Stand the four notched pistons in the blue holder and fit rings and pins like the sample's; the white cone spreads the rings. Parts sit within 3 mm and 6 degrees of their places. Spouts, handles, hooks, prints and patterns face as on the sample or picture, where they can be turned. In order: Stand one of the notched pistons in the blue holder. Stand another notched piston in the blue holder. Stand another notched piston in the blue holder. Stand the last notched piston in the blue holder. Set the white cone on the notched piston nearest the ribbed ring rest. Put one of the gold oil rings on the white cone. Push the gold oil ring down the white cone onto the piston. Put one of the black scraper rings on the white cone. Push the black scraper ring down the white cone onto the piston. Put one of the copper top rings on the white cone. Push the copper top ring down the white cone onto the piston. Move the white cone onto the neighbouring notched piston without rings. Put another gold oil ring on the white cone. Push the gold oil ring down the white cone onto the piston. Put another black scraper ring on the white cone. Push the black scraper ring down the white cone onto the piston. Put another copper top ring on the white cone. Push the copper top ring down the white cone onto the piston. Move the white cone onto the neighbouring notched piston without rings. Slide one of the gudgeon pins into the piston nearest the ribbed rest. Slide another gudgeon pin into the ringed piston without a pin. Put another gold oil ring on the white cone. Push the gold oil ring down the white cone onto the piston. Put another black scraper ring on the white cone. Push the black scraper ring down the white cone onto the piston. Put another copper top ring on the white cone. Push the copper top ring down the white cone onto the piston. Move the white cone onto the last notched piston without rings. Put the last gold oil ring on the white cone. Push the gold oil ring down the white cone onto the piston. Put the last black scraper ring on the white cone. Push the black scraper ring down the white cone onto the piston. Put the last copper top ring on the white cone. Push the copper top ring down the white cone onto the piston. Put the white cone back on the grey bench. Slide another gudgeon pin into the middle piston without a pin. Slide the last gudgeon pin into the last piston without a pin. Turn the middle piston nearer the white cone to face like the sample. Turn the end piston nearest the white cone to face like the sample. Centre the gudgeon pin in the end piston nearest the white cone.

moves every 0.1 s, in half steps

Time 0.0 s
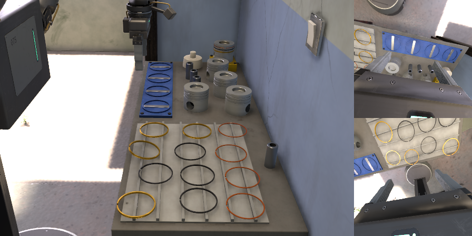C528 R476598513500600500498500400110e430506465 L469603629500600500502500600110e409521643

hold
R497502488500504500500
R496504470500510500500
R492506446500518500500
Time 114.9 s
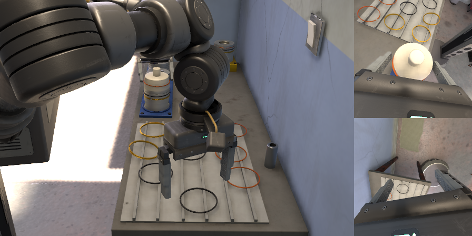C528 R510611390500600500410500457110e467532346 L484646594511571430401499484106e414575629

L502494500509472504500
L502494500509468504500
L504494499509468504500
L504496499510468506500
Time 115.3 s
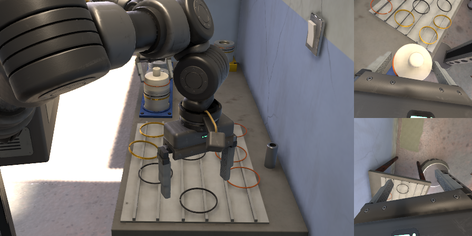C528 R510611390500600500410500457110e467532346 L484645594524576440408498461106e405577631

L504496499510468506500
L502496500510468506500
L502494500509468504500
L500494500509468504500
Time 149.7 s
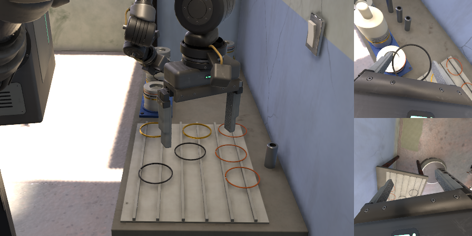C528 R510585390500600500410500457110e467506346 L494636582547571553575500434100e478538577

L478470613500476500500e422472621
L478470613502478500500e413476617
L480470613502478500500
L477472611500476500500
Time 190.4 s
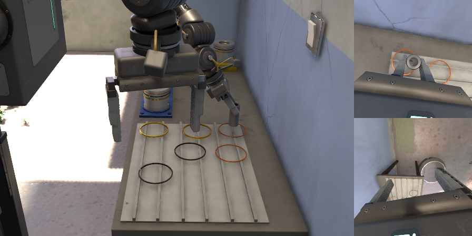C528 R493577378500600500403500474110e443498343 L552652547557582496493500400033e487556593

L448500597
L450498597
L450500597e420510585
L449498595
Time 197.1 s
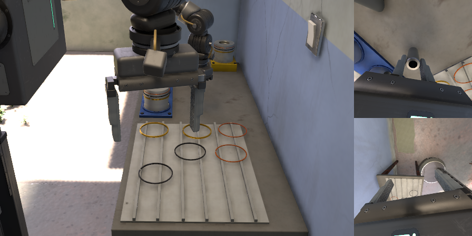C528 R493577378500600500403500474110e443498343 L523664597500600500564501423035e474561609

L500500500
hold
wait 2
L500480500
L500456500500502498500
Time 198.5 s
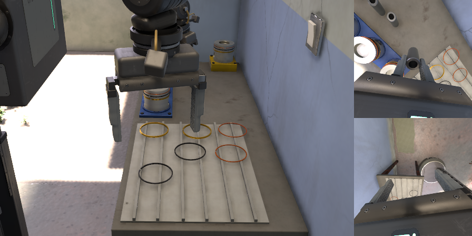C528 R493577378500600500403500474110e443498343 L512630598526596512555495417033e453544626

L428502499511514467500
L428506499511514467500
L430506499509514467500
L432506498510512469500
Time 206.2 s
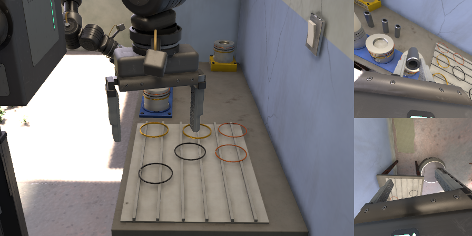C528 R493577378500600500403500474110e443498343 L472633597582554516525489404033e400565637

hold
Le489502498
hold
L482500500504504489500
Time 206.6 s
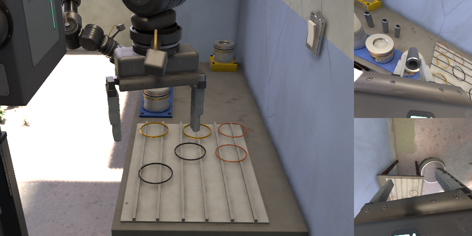C528 R493577378500600500403500474110e443498343 L472633597582554516525489404033e399565637

L452500498507510476500e435530485
L430502499512512469500
L422502501513512466500
L428508497511512465500
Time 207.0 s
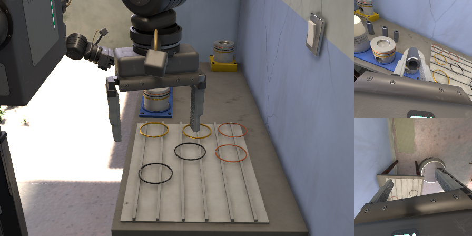C528 R493577378500600500403500474110e443498343 L459634597593536512515493401033e385571634

L434518496511512465500
L441536494511512465500e414556453
L454554496509512467500e411570438
L476574495508510472500e422584425
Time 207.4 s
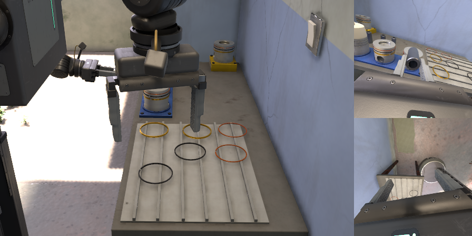C528 R493577378500600500403500474110e443498343 L447641596599511505505498400033e367583623

L499592496506508480500e453596424
L522596497501504487500
L535592501500502492500
L533574499501502496500
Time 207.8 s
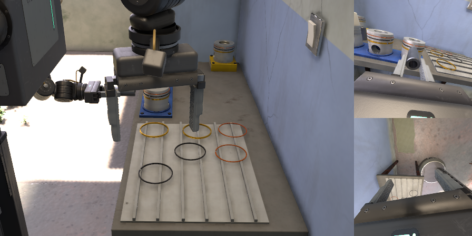C528 R493577378500600500403500474110e443498343 L450661596600499501501500400033e362604608

L522552499
L510528500
L502508500500500498500
hold
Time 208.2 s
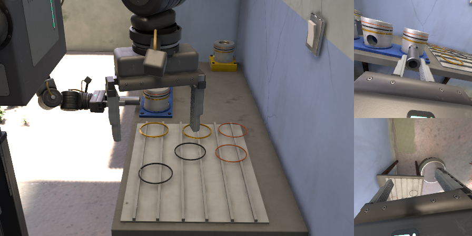C528 R493577378500600500403500474110e443498343 L453669596600498500500500400033e364611603

L500498500
hold
L502496500500500502500
L502494500501500504500
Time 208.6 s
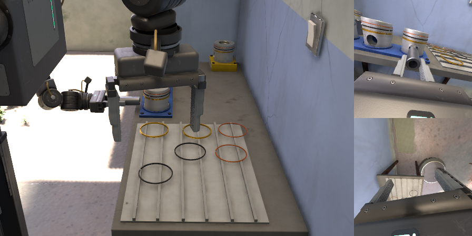C528 R493577378500600500403500474110e443498343 L453669596600499500500500400033e364610604

L506494499
L514496499
L520496500
L521498502500500500500
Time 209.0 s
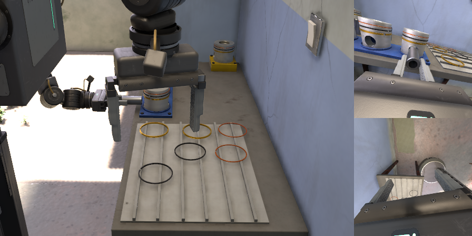C528 R493577378500600500403500474110e443498343 L455668595600500500500500400033e366609605

L520498500
L520498500
L520498500
L522498499
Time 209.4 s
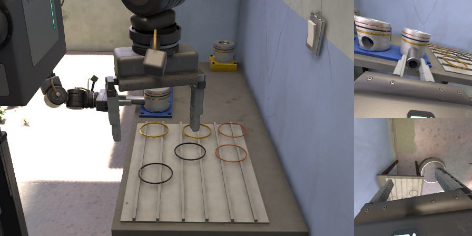C528 R492577378500600500403500474110e443498343 L459668596600501500500500400033e367610606

L524498499
hold
R506504499 L524498499
hold
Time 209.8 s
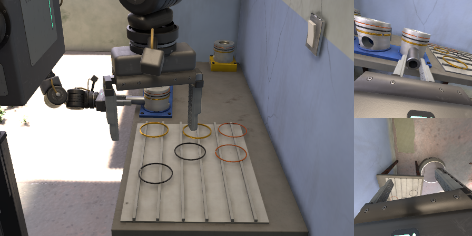C528 R492577378500600500404500474110e443498343 L459668596600501501501500400033e367610606

R506502499
L528498498
L534498499
L537498500
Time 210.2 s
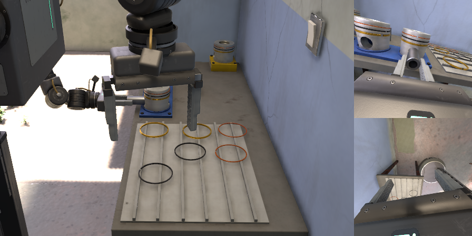C528 R492577378500600500403500474110e442498343 L460668596600500501501500400033e368611606

L533498499
R506502501 L533498499
R508502500
hold
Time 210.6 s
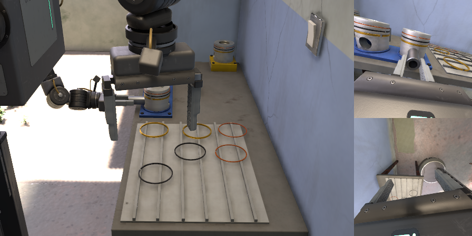C528 R491577378501600500403500474110e443498343 L461668595600500501501500400033e369611606

hold
L529498500
L535498501
L541498499
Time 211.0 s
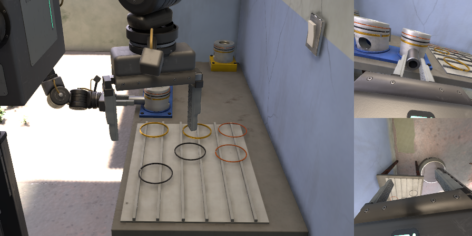C528 R492577378500600500403500474110e443498343 L462668596600500500500500400033e369611606

L545500500
L547500500
L547498500
L547498500
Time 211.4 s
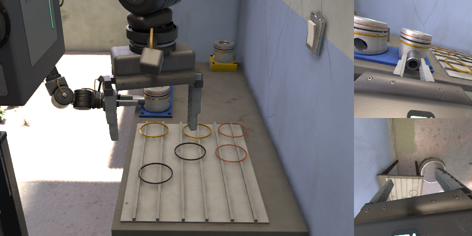C528 R492577378500600500403500474110e443498343 L466668596600500500500500400033e372612607

L547498500
L545498500
L545498500
L545498498
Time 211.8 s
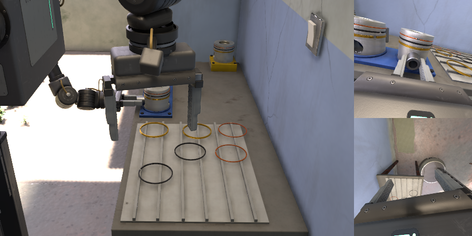C528 R492577378500600500403500474110e443498343 L470668596600500500500500400033e374613607

hold
L531498499
hold
hold
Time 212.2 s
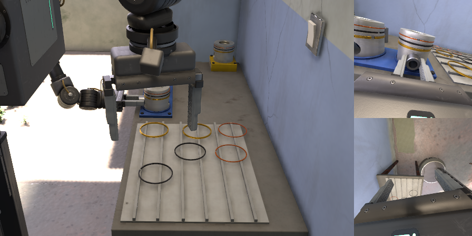C528 R492577378500600500403500474110e443498343 L471668595600500500500500400033e374613607

L515498501
L504498501500500500510
L502498500500500500508
hold
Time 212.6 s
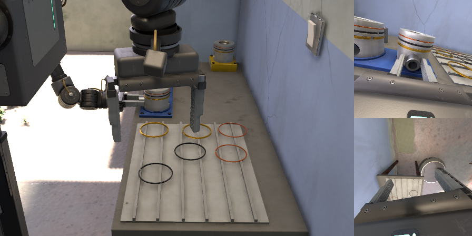C528 R493577378500600500403500474110e442498343 L472668595600500500500500400042e374613607

R500500500 L500500500
L496502501
R500500502 L488502503
L482500500
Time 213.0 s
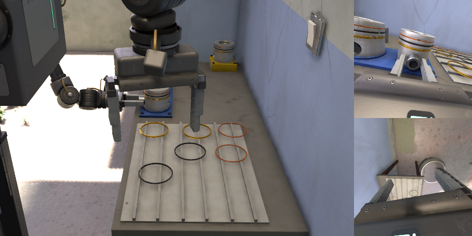C528 R493577378500600500403500474110e443498343 L470668596600500500500500400041e374613607

L482500500
L485500499
R498500498
L496500499
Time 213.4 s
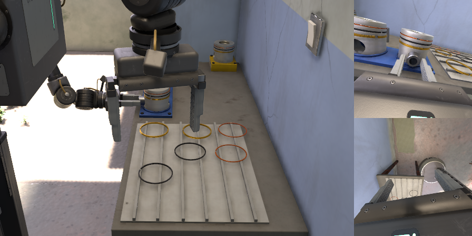C528 R493577378500600500403500474110e443498343 L468668596600500500500500400041e372612607

L500500500500500500477
L500500500
hold
hold
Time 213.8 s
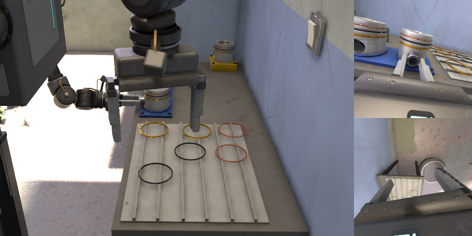C528 R493577378500600500403500474110e443498343 L468668596600500500500500400033e372612607

L500500500
L508500500
L516500500
L525500501
L533500501
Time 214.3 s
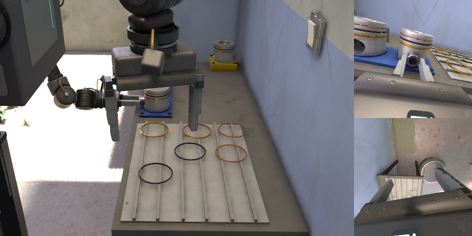C528 R492577378500600500403500474110e443498343 L468668596600500500500500400033e372612607

R506502499 L541500499
L547500500
L543500499
hold
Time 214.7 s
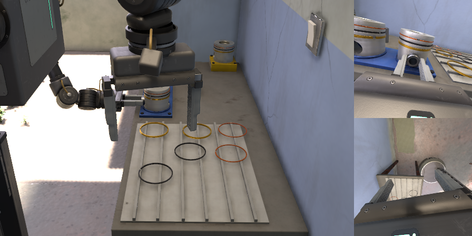C528 R492577378501600500404500474110e443498343 L470668596600500500500500400033e374613607

hold
hold
L514500499
L506500499498502500510
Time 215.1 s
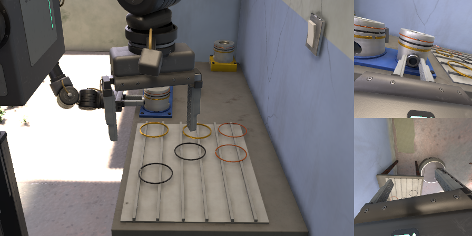C528 R492577378500600500403500474110e442498343 L471668596600500501501501400033e374613607

R508502500 L504500499498502500508
L504500499
R500500502
L496500501
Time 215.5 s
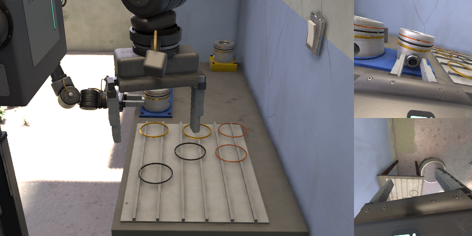C528 R493577378500600500403500474110e442498343 L472668595600500500500500400041e374613607

R500500502 L488500501
L480498502
L480498500
L485498499
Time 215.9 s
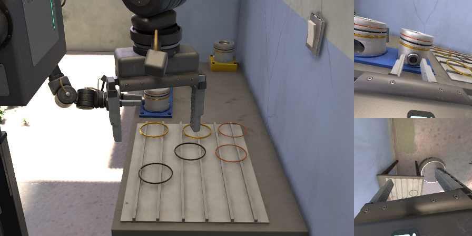C528 R493577378500600500403500474110e443498343 L468668596600500500500500400041e372612607

R498498498
hold
L500500500500500500460
hold
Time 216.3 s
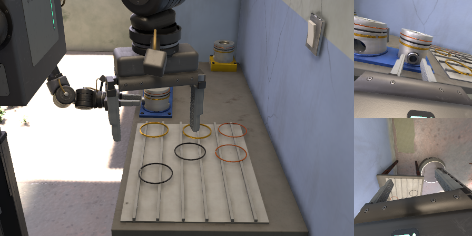C528 R493577378500600500403500474110e443498343 L467668596600500500500500400041e372611607

hold
hold
hold
hold
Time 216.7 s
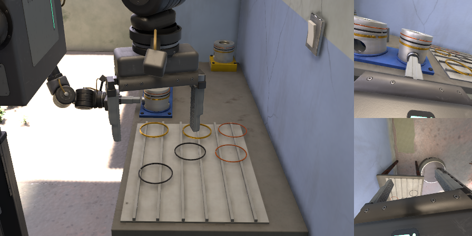C528 R493577378500600500403500474110e443498343 L467668596600500500500500400000e372611607

hold
L508500500
L514500499
L520500500
L522500499
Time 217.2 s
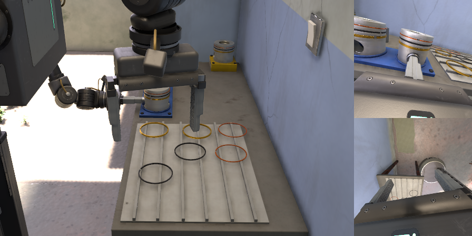C528 R493577378500600500403500474110e443498343 L469668596600500500500500400000e373612607

L531500499
L541500501
R508504498 L551500499
L553500501
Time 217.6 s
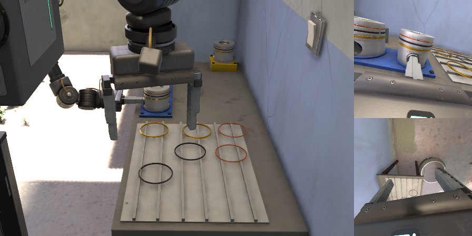C528 R491576378501600500404501474110e443498343 L471668596600500500500500400000e374613607

L545500498
hold
R506502501 L527500500
hold
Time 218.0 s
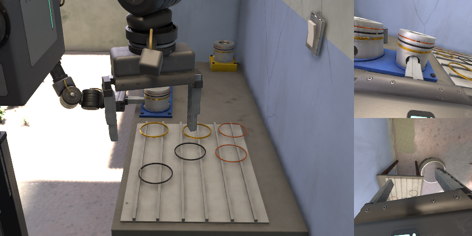C528 R491577378501600500403500474110e443498343 L474668595600500500500500400000e375614607

L522500499
R511502502 L504500501
L484494501
R504502501 L469466501
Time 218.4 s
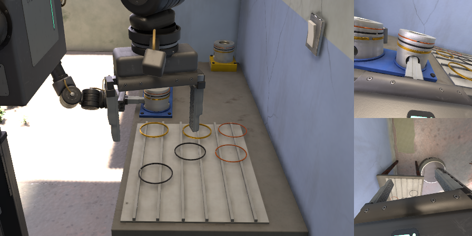C528 R492577378500600500403500474110e442498343 L473668595600500500500500400000e375613607

R498500500 L461432500500500500500
R496498501 L474404502
L488394501
L512392499500500502500
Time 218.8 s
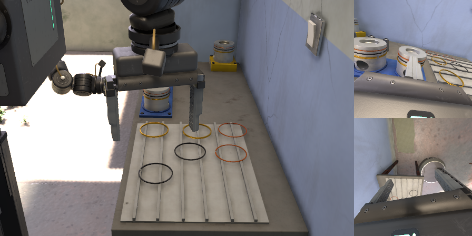C528 R492577378500600500403500474110e443498343 L467649596600500500500500400000e371598618

L530398498500500508500e540414563
L554414494501500514500e562420560
R498500498 L576432492500500520500
L594458490500500527500
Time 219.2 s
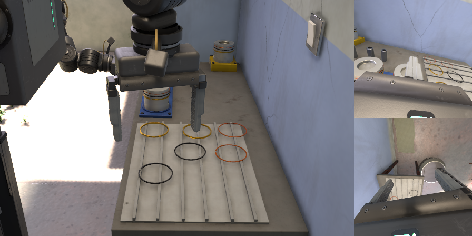C528 R493577378500600500403500474110e443498343 L478631595599511500500500400000e383581630

L602478488501502533500
L608490489501502534500
L606496489499500535500
L596496491499500533500
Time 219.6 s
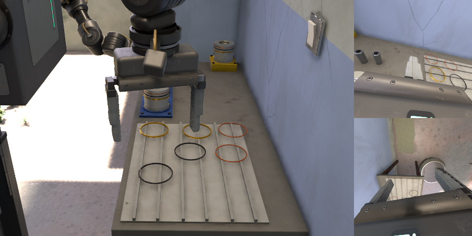C528 R493577378500600500403500474110e443498343 L500628592594534499499500400000e400574635

L587496493501500531500
L581498495502500528500
L581498495500500527500
L577498496500500529500
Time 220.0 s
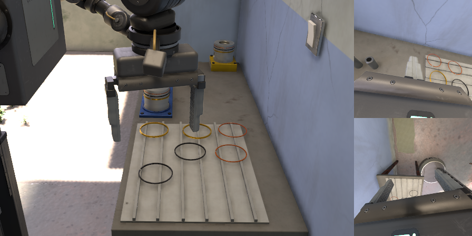C528 R492577378500600500403500474110e443498343 L516627591587550500500500400000e412575635

L578500493500500529500
L580498493500500529500
L582498490501500531500
L584494490501500531500
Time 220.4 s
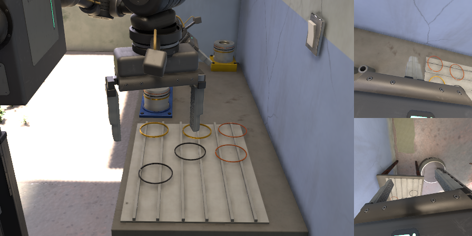C528 R493577378500600500403500474110e443498343 L536627590573568500501500400000e434585627

L577494489502502528500
L558494492502502520500
L532496495501500512500
L512496499
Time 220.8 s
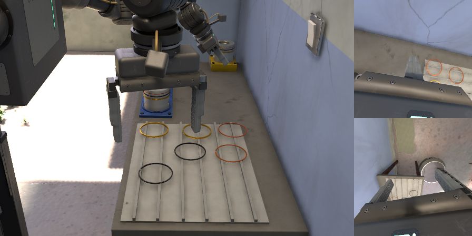C528 R493577378500600500403500474110e443498343 L549626589562578500500500400000e453585618

L500498502500500502500
L498500500
hold
B498500500
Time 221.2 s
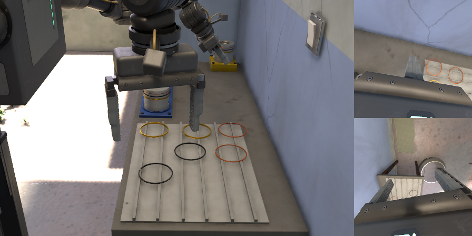C528 R493577378500600500403500474110e443498343 L549626589561579500500500400000e454585617

B489500500
B475500500
B460500500
B449500500
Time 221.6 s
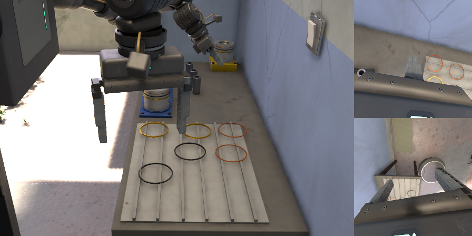C528 R485578378499600500403499474110e433498343 L541627589561579500500500400000e445585617

B442500500
B440500500
B442500500
B447500500
